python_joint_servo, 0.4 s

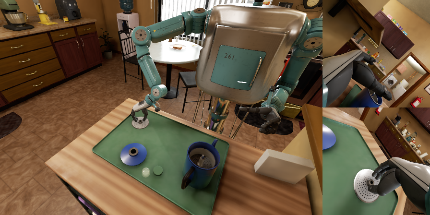R joints 73 54 -127 102 -147 74 -32, 363 -409 33, 0 -2 -100, 38 -93 2, 28, tips 15 26 124, 24 69 126, 7 69 125. L joints -24 10 -15 125 30 0 61, 384 102 286, 57 -82 8, -81 -57 -12, 96, tips 15 12 123, 21 -106 124, 4 -106 125. Torso joints 528. Camera 900 -31 656, -70 -32 -63, -44 90 3
right.servo_j([1.276, 0.937, -2.224, 1.779, -2.569, 1.289, -0.562])
right.gripper.move(0.028)
right.move_thumb(0.015, 0.026, 0.124)
right.move_index(0.024, 0.069, 0.126)
right.move_middle(0.007, 0.069, 0.125)
left.servo_j([-0.422, 0.178, -0.258, 2.181, 0.515, -0.001, 1.057])
left.gripper.move(0.096)
left.move_thumb(0.015, 0.012, 0.123)
left.move_index(0.021, -0.106, 0.124)
left.move_middle(0.004, -0.106, 0.125)
torso.move(0.528)

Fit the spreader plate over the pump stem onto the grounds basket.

right.servo_j([1.243, 0.910, -2.221, 1.732, -2.578, 1.263, -0.550])
right.gripper.move(0.029)
right.move_thumb(0.015, 0.025, 0.124)
right.move_index(0.024, 0.068, 0.125)
